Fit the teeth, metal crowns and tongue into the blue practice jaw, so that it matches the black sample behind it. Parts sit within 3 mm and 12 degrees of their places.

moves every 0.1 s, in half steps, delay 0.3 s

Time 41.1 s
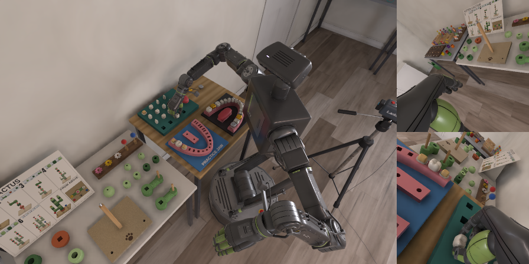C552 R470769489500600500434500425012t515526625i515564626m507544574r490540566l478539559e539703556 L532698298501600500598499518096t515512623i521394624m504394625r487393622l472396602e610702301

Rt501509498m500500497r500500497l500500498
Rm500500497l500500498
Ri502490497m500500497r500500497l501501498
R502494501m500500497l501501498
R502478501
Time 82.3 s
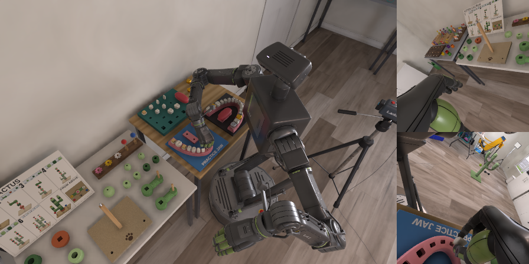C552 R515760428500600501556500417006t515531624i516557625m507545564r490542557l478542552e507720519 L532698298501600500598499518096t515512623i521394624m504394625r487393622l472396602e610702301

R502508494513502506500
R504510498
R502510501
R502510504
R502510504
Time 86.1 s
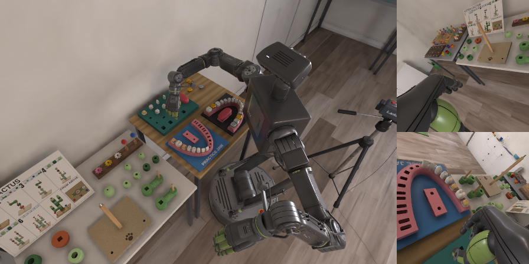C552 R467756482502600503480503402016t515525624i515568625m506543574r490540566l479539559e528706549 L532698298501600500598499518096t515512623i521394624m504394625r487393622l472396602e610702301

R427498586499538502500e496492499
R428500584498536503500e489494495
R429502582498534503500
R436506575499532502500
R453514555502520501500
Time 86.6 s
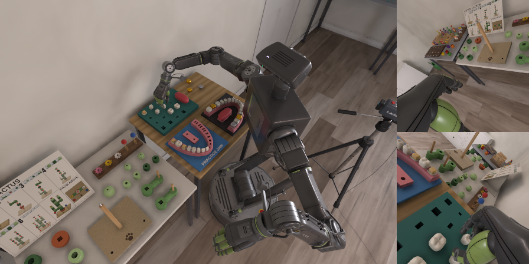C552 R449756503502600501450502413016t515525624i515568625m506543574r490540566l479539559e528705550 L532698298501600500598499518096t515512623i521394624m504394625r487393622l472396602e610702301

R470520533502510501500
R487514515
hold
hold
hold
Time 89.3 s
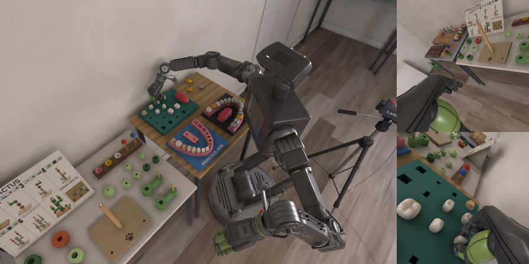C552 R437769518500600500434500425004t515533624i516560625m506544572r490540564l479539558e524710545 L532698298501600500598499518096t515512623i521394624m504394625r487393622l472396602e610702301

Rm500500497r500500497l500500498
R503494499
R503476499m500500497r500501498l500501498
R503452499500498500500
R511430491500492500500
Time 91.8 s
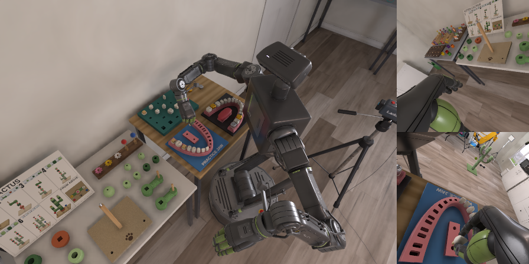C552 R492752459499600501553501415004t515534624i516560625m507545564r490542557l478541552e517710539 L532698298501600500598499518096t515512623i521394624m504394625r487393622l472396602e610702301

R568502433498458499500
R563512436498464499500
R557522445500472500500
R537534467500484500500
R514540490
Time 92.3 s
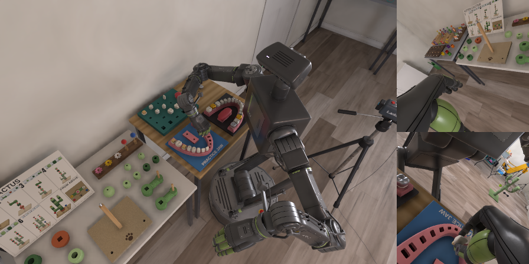C552 R510752440499600500582501443004t515534624i516560625m507545564r490542557l478541552e506715522 L532698298501600500598499518096t515512623i521394624m504394625r487393622l472396602e610702301

R502526501
R499508504
hold
hold
hold
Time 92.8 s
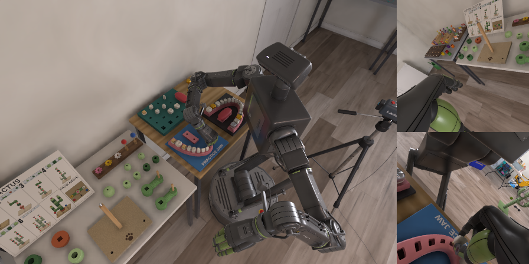C552 R518760432500600501589501455004t515534624i516560625m507545564r490542557l478541552e504721512 L532698298501600500598499518096t515512623i521394624m504394625r487393622l472396602e610702301

R501500498498500499500
R501502498
R503506499
R502508501
R502510501
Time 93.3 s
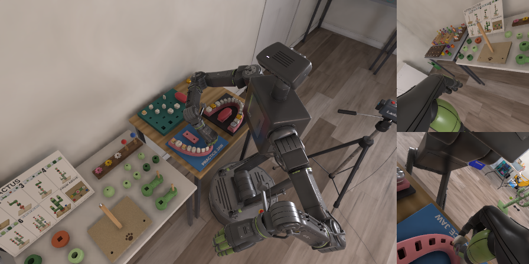C552 R518760432500600500589500455004t515534624i516560625m507545564r490542557l478541552e504721512 L532698298501600500598499518096t515512623i521394624m504394625r487393622l472396602e610702301

R501510503
R501510503
R501510503
R502510501
R502510501
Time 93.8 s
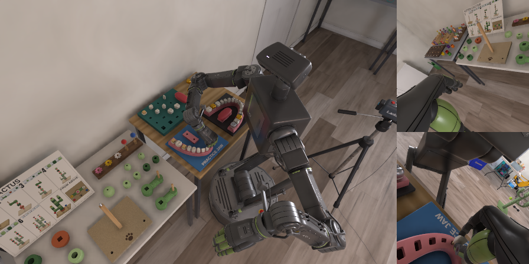C552 R518763431500600500589500455004t515534624i516560625m507545564r490542557l478541552e504723512 L532698298501600500598499518096t515512623i521394624m504394625r487393622l472396602e610702301

R502510501
R501508503
R501506503
R501504503
hold
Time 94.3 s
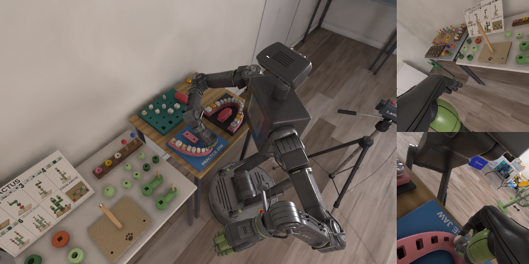C552 R518766431500600500589500455004t515534624i516560625m507545564r490542557l478541552e505724512 L532698298501600500598499518096t515512623i521394624m504394625r487393622l472396602e610702301

hold
R502500501t500504499i501496499
Rt500501500i500499500
R502498501t500498500i500502500
R501494503t500496500i499504500
R501478503t500493500i500507500m500500502r500499502l500500502
R498460506i500507500m500501504r500497503
R485452526500508500500i500504500m500499506r500499506l500498505
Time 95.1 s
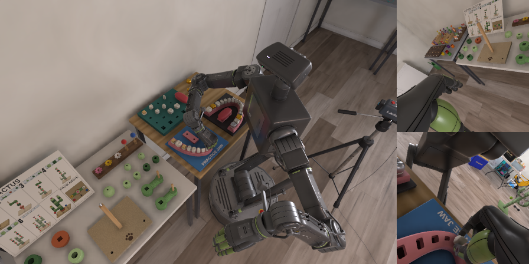C552 R518767431500600500589500455007t515531624i516562625m507545564r490542557l478541552e505724512 L532698298501600500598499518096t515512623i521394624m504394625r487393622l472396602e610702301

R466454550500518500500m500500504l500499503e509464554
R454470568500530500500m500498505r500500503l500500503
R448486573500538500500m500499504r500500502l501500502
R446498575500542500500r500500502
R445500576500542500500m500500502r500500502l500500502
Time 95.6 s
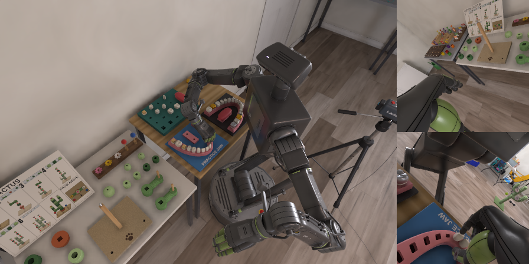C552 R512756440500600500583500444016t515526624i515568625m507544570r490541563l478540556e507717523 L532698298501600500598499518096t515512623i521394624m504394625r487393622l472396602e610701301

R446500575500542500500r500500502l500500502
R446500575500542500500
R444500575500542500500
R445500574500542500500l501499500
R445498576500542500500
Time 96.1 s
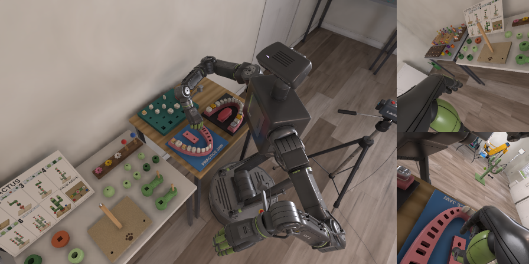C552 R497756460500600499555499416015t515525624i515568625m507543574r490540566l478540559e520712542 L532698298501600500598499518096t515512623i521394624m504394625r487393622l472396602e610702301

R446498575500540500500
R445498574500542500500e532474527
R444500575502542501500e527472524
R445500576502542501500
R446500575500542500500
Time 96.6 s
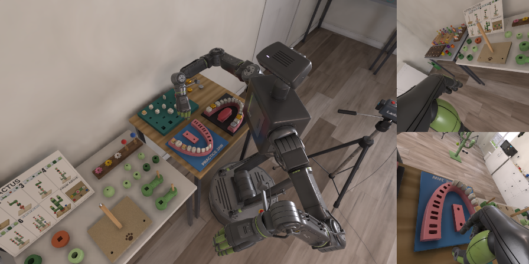C552 R482756480500600499519499402015t515525624i515568625m507543574r490540566l479539559e531705551 L532698298501600500598499518096t515512623i521394624m504394625r487393622l472396602e610702301

R445500574500542500500
R445500574500542500500
R445498574500542500500
R445498574500542500500
R445500574502542501500
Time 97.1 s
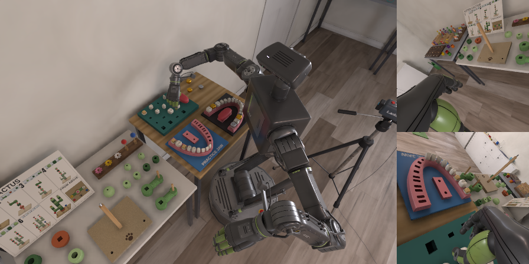C552 R467756500500600499479499402015t515525624i515568625m507543574r490540566l479539559e536701555 L532698298501600500598499518096t515512623i521394624m504394625r487393622l472396602e610702301

R445500574502540501500
R446502572502540501500
R448506569500536500500
R462514552500524500500
R476518532502512501500
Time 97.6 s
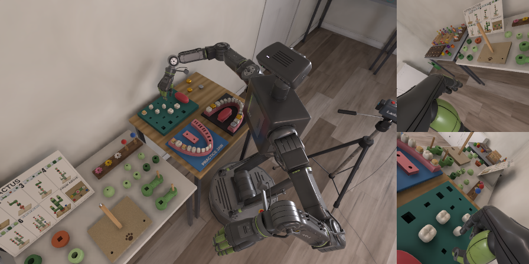C552 R453757518500600499447499415015t515525624i515568625m507543574r490540566l479539559e537701555 L532698298501600500598499518096t515512623i521394624m504394625r487393622l472396602e610702301

R490514515
R498504506
R502498501
R501496498500500500500
R501500498
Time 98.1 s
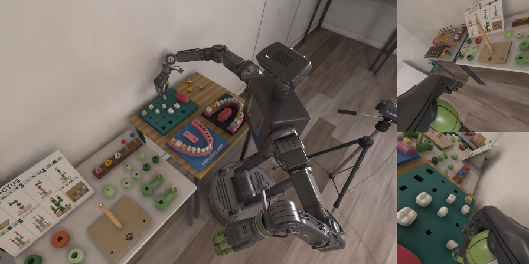C552 R446760529500600499435500424015t515525624i515568625m507543574r490540566l479539559e533704553 L532698299501600500598499518096t515512623i521394624m504394625r487393622l472396602e610702301

R503516499t500505499i500495499m500500499r500500499l500500499
R503532499t499500500i499500500m500500501r500500501l500500501
R503538499t500504499i500496499m499500500r500500499l500501500
R503534499t500498500i500502500m499500501r500500501l500500501
R503520499t500503500i500497500m500501500r500500499l500500499
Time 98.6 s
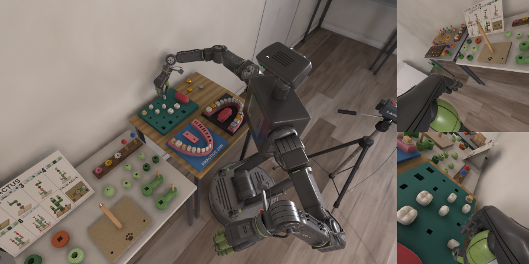C552 R446763528500600500435500424012t515527624i515566625m507543573r490540565l479539559e533704553 L532698298501600500598499518096t515512623i521394624m504394625r487393622l472396602e610702301

Rt501506499i501494499m500500497r500500497l500500497
R502498501l501500497
Rt500497501i500503501m500500501r500500501l500500501
Ri499506501r500500502l500500502
Rt499494501
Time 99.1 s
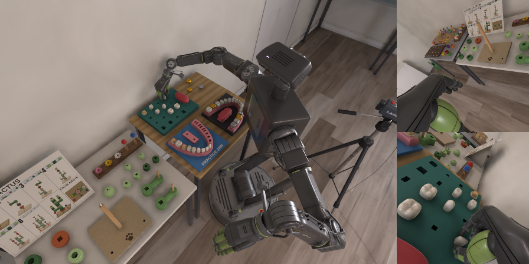C552 R446769528500600500435500424005t516532623i516561624m506543571r490540563l479539557e533707552 L532698299501600500598499518096t515512623i521394624m504394625r487393622l472396602e610702301

Rt499501500i499499500r500500501l500500501
Rt500506500i500496500
hold
Rt500505500i500495500
Rt500504500i500495500
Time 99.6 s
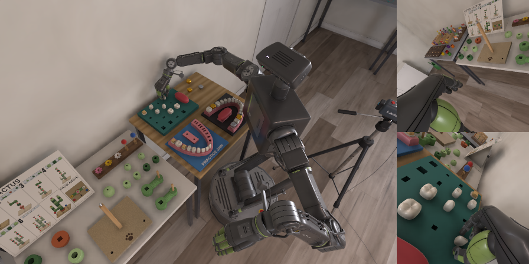C552 R446769528500600500435500424012t515528624i515566625m506544574r490540566l478539559e533706552 L532698299501600500598499518096t515512623i521394624m504394625r487393622l472396602e610702301

Rt500502500
Rt500502499i500498499
Rt501507498i501494498m500500498r500500498l501500499
Rt501509497i501493497m500500497r500500497l501500497
Ri501493498
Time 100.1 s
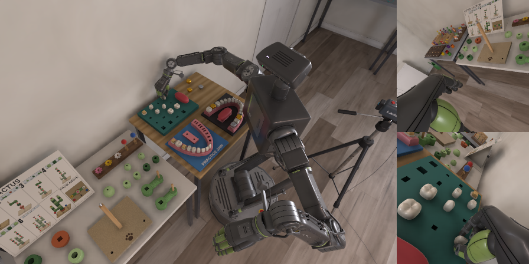C552 R446768528500600500435500424005t515533625i515561626m506544574r490540566l478539560e533706552 L532698298501600500598499518096t515512623i521394624m504394625r487393622l472396602e610702301

Ri501493498m500500497r500500497l501500497
Rm500500497r500500497l501500498
Ri501492498m500500497l500500498
Rm500500497r500500497l500500498
R500482500e501486503
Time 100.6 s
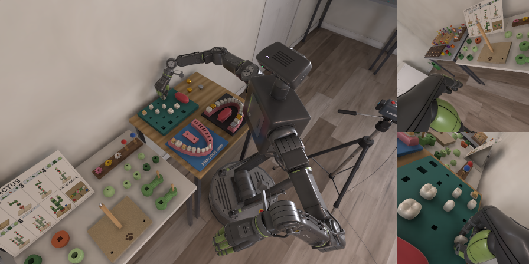C552 R446769528500600500435500424003t515535624i515561625m506544571r490540562l479539556e533706552 L532698299501600500598499518096t515512623i521394624m504394625r487393622l472396602e610702301

R501458498m500500497r500501498l500501498
R506434492500494500500
R515422481500484500500m500500497r500501498
R532432461500468500500
R548458441500454500500m500501498r499501499l500501499
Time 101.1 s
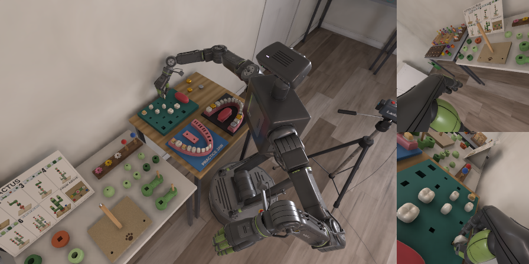C552 R447761528500600500436500423003t515534624i515560625m507544566r490540559l479540553e534703553 L532698299501600500598499518096t515512623i521394624m504394625r487393622l472396602e610702301

R557480430500448500500
R561494428501448498500
R564498425499446497500t500507498r500502499
R561498425498446499500
R561498425498446499500
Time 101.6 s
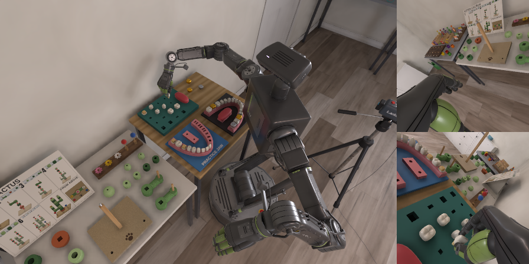C552 R459751512500600500471500404004t515534624i515560625m507545563r490541557l478541552e535701554 L532698298501600500598499518096t515512623i521394624m504394625r487393622l472396602e610702301

R561500425500448500500e483508489
R561500425500448500500e479508485
R561498425498446499500e472510481
R562498426498446499500
R562498426500446500500
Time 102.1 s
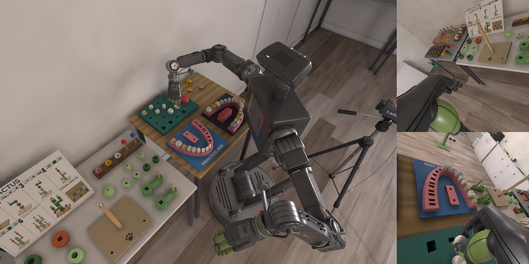C552 R473751494500600501515501401004t515534624i515560625m507545563r490543556l478541552e532703553 L532698298501600500598499518096t515512623i521394624m504394625r487393622l472396602e610702301

R560498427500448500500
R560500427498448499500
R561500425499448497500
R562498426500448500500
R561498428500448500500
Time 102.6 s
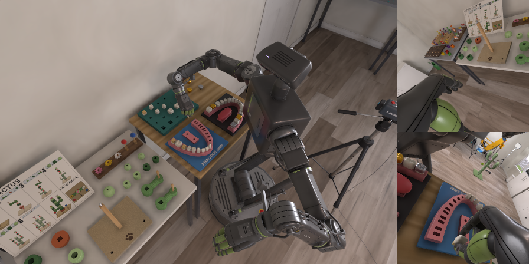C552 R491751471500600500565500424004t515534624i515560625m507545563r490543556l478541552e521708543 L532698298501600500598499518096t515512623i521394624m504394625r487393622l472396602e610702301

R561498428498446499500
R561498425498446499500e447516418
R560500427500448500500
R559508431500454500500
R557516435498460499500
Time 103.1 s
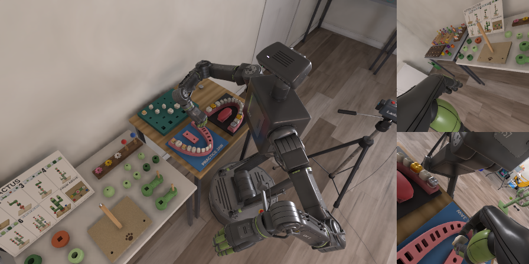C552 R508751451500600500594500465004t515534624i515560625m507545563r490543556l478541552e507714525 L532698298501600500598499518096t515512623i521394624m504394625r487393622l472396602e610702301

R539530457498476499500
R517540482498490499500
R504532501
hold
R501502503
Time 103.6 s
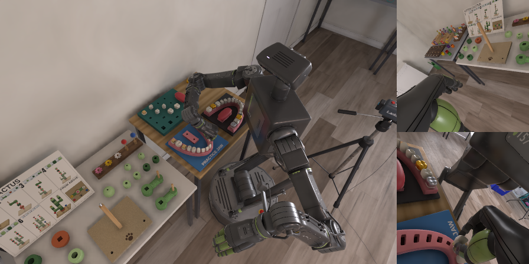C552 R519756437500600501600500493004t515534624i515560625m507545563r490543556l478541552e501719507 L532698298501600500598499518096t515512623i521394624m504394625r487393622l472396602e610702301

hold
hold
R501500503501500496500
R502504504500500490500
R502508504500500490500
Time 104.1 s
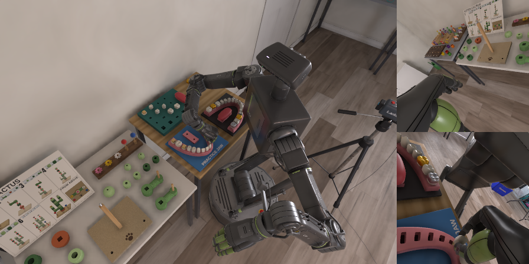C552 R519760437501600500600499494004t515534624i515560625m507545563r490543556l478541552e502721507 L532698298501600500598499518096t515512623i521394624m504394625r487393622l472396602e610702301

R502510504
R502510501501500498500
R502510501
R502510501
R501510503
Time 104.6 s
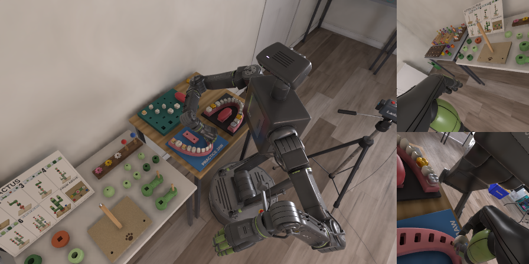C552 R519762437507600500600493493004t515534624i515560625m507545563r490543556l478541552e503723507 L532698298501600500598499518096t515512623i521394624m504394625r487393622l472396602e610702301

R501510503
R502510501
R502510501
R502510501t501507498
R501508503
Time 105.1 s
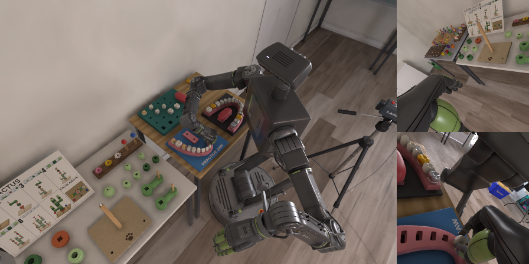C552 R519765437507600501600493493004t515534624i515560625m507545563r490543556l478541552e503725507 L532698298501600500598499518096t515512623i521394624m504394625r487393622l472396602e610702301

R501504503
R502502501
hold
R501498503
hold
hold
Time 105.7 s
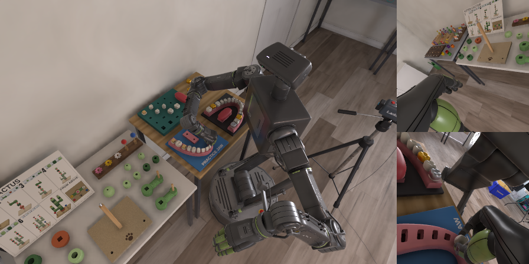C552 R519767437507600501600493493004t515534624i515560625m507545563r490543556l478541552e504725507 L532698298501600500598499518096t515512623i521394624m504394625r487393622l472396602e610702301

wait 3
Rt501505499i501493498
R500498500t500502499i500497499
R502496501t500499500i500501500
R502492501t500497500i500503500
R501478503t500495500i500505500
R497462505500502500500t500490500i500510500m500500503r500498504l500498502
R483454522500512500500i500508500m500499507r500499504l501497503
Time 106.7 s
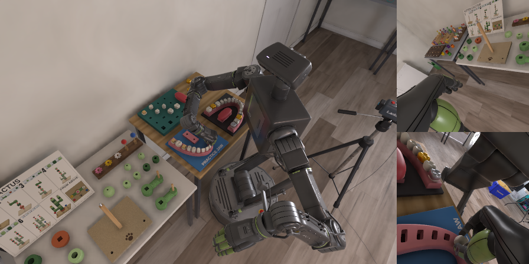C552 R519766437507600501600493493006t515533624i515561626m507545563r490543556l478541552e504725507 L532698298501600500598499518096t515512623i521394624m504394625r487393622l472396602e610702301

R466456540500524500500m500500506r500499503l500499505
R453470550500536500500t500498500m499500506r500498504
R448488554499546502500m499499505r500498504l500500502
R447498556501550503500m500500502l501500502
R447500556502552501500m500500502r500500502
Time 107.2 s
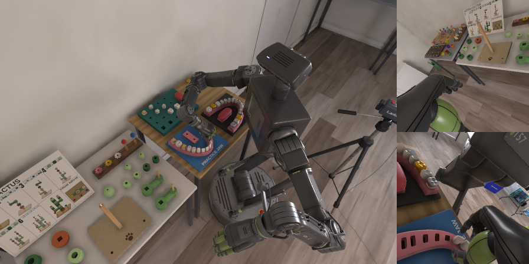C552 R514757442506600500598494481020t515523624i515571625m507544570r490542560l478539556e504721512 L532698298501600500598499518096t515512623i521394624m504394625r487393622l472396602e610702301

R448498554502550501500m500500501r500500502l501500502
R447498556502550501500
R447498556501550503500l500500501e539476556
R447500556501550503500e538476550
R447500556502550501500e537478545
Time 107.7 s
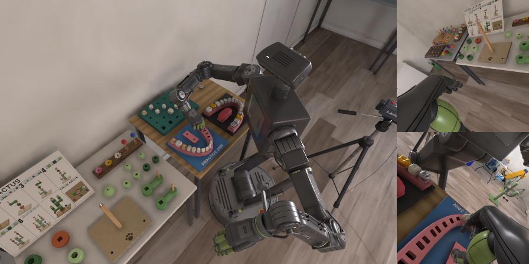C552 R499756457505600498579495439020t515523624i516572625m506544574r490540565l479539559e513716531 L532698298501600500598499518096t515512623i521394624m504394625r487393622l472396602e610702301

R448500554500550500500
R447498553502550501500
R446498555502550501500
R447500556502550501500
R448498554502552501500
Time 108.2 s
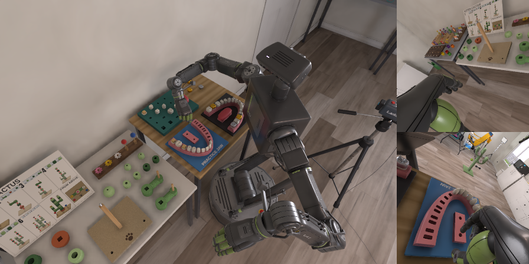C552 R485756471503600497543496410020t515523624i516572625m506544574r490540566l479539559e522711544 L532698298501600500598499518096t515512623i521394624m504394625r487393622l472396602e610702301

R447498553502550501500
R447500553502550501500
R447500553502550501500
R447498553502550501500
R447498553502550501500
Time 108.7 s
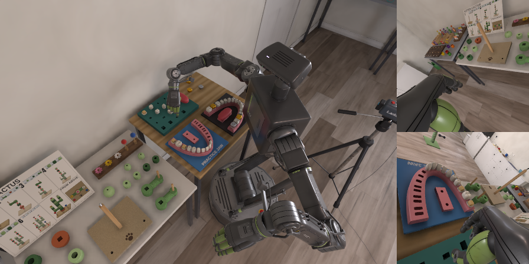C552 R470756486501600498496498400020t515523624i516572625m506544574r490540566l479539559e530707550 L532698298501600500598499518096t515512623i521394624m504394625r487393622l472396602e610702301

R447500553502550501500
R447502553502550501500
R448506552502548501500
R460514541502532501500e492496497
R475520526500516500500
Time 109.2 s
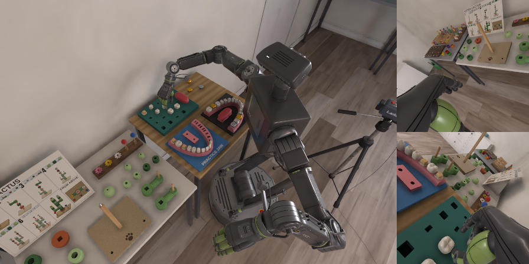C552 R455756500500600499451499413020t515523624i516572625m506544574r490540566l479539559e533705553 L532698298501600500598499518096t515512623i521394624m504394625r487393622l472396602e610702301

R489514512500506500500
hold
R502498501
hold
R502500501
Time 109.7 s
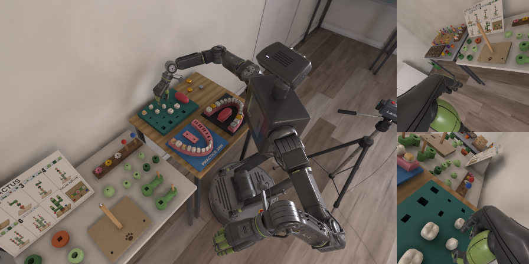C552 R448760508500600499434500425020t515523624i516572625m506544574r490540566l479539559e532705552 L532698298501600500598499518096t515512623i521394624m504394625r487393622l472396602e610702301

R502516501t500505499i500495499m500500499r500501499l500500499
R502532501t500500501i499500500m500500501r500501500l500500501
R503536499t500504499i500496499m500500499l501500500
R501532498t500498500i500501500m500500501r500500501l500500501
R501520498t500499500i500499500
Rt500499501
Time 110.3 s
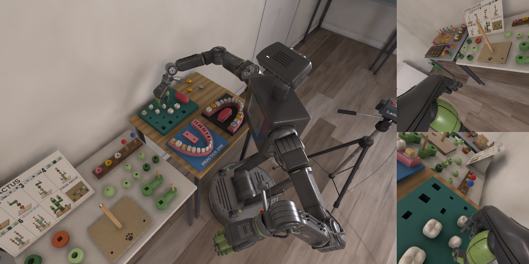C552 R448765508500600500434500425017t515524624i515570625m506543574r490540565l478539559e532706552 L532698298501600500598499518096t515512623i521394624m504394625r487393622l472396602e610702301

R502498501502500501500
hold
hold
Rt500506500i500496500
hold
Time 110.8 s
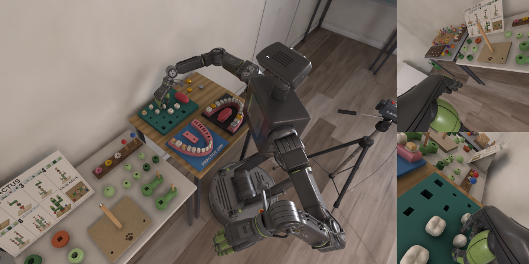C552 R448768508500600500434500425017t515524625i515569625m506543574r490540566l478539560e532707551 L532698298501600500598499518096t515512623i521394624m504394625r487393622l472396602e610702301

Rt500506500i500496500
Rt500505500i500496500
Rt500505500i500496500
Rt500501499i500496500
Rt500504498i500497499l501500499
Rt501509497i501493498m500500497r500500497l501500497
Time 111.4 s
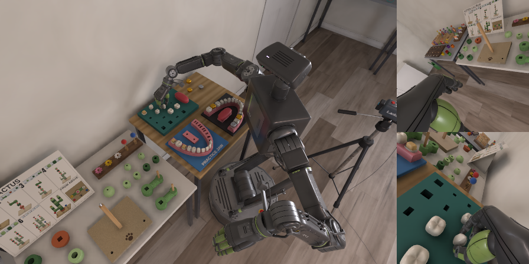C552 R448768508500600500434500425008t515531625i516565625m506543574r490540566l478539560e532707551 L532698298501600500598499518096t515512623i521394624m504394625r487393622l472396602e610702301

hold
Ri501493498m500500497r500500497
Rm500500497r500500497l501500497
Rm500500497r500500497
Rm500500497r500500497
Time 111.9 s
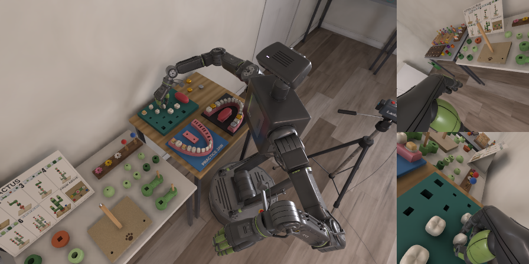C552 R448768508500600500434500425006t515533624i516564625m506544572r490540564l479539558e532707551 L532698298501600500598499518096t515512623i521394624m504394625r487393622l472396602e610702301

R502494501m500500497r500500497l500500498
R502476501
R503452499500498500500m500500497r500501498l500501498
R509432494500486500500
R519426486500472500500
